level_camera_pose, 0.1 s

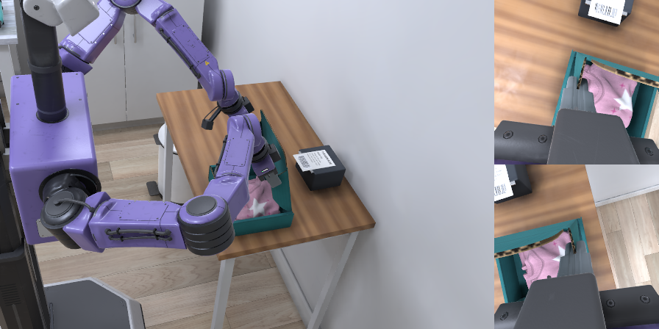R 196 958 994, 49 86 14, 26 1 -97, 2. L 129 960 1186, 48 86 18, 40 -3 -91, 2. Base. Camera 1151, 9 67 73, 99 -13 0
R549740499549586514526501403002 L532740546548586518540497409002 B500500500

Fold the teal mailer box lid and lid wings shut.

R544743497562576519527501404003 L527744545561576522539495408003
